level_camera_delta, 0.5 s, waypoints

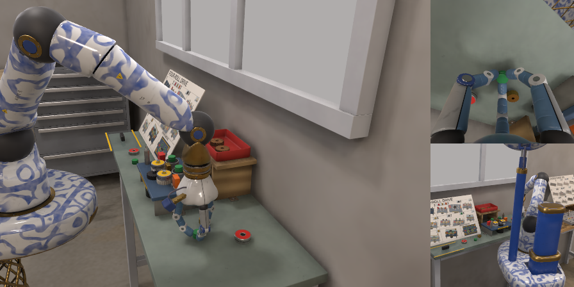R -31 478 649, 1 100 0, -39 1 92, 16, tips 0 -16 146, 14 8 145, -14 8 146. Base. Camera 502, 1 37 93, 100 -2 0

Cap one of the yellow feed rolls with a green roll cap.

R473423546500533500485t500512494i483491490m517490490 B500500500
